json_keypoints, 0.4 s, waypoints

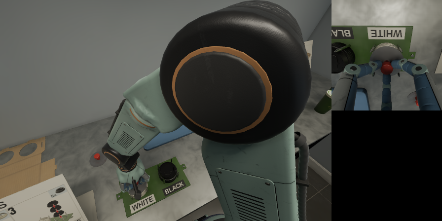R 287 195 80, -1 0 -100, 50 86 -1, 23, tips 0 -20 146, 17 9 146, -17 9 146. Base. Camera 46 176 685, 64 -30 -71, -42 -91 0
{"arm": {"points": [288.7, 195.4, 199.8, 276.7, 176.4, 80.0, 298.3, 213.5, 79.7], "thumb": [0.0, -19.7, 146.0], "index": [17.4, 9.4, 145.7], "middle": [-16.6, 9.3, 145.9]}, "base": [0.0, 0.0, 0.000]}

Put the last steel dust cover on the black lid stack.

{"arm": {"points": [288.7, 195.4, 198.8, 272.7, 169.6, 79.1, 302.2, 220.3, 78.6], "thumb": [0.0, -27.9, 146.8], "index": [24.3, 13.9, 146.5], "middle": [-23.6, 13.3, 145.9]}, "base": [0.1, 0.0, 0.000]}
